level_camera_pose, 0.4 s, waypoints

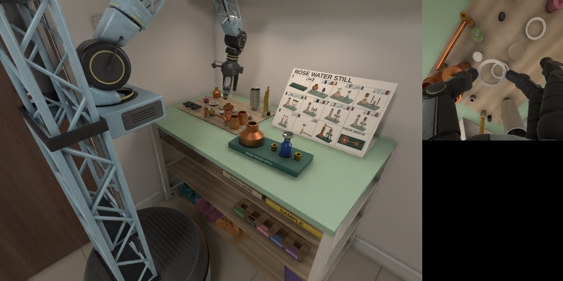R 67 402 1172, -16 99 5, 23 -1 97, 52, tips 0 -40 176, 30 96 176, 0 35 178, -30 95 176. Base. Camera 1285, -3 52 86, 100 5 0
R517600543484599505523499597052t500500500i500500500m500500500r500500500 B500500500

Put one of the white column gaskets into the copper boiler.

R527591503483599504523499597037t500506499i500501499m500492499
